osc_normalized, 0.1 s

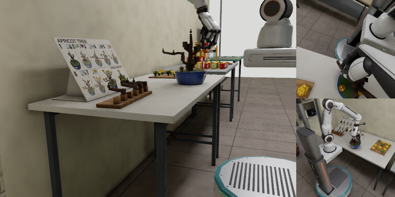R 424 -202 960, 35 -22 -91, -91 17 -39, 7, tips 22 51 176, 33 79 178, 9 79 178, -15 61 80, -31 59 72. Base. Camera 128 1374 945, 39 -90 -19, -92 -39 -2

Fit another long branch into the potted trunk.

[0.001, 0.002, -0.003, 0.000, 0.000, 0.000, 1.00, 0.000, 0.000, 0.000, 0.000, 0.000, 0.000, 0.000, 0.000, 0.000, 0.000, 0.000, 0.000, 0.000, 0.000, 0.000, 0.000, 0.000, 0.000]
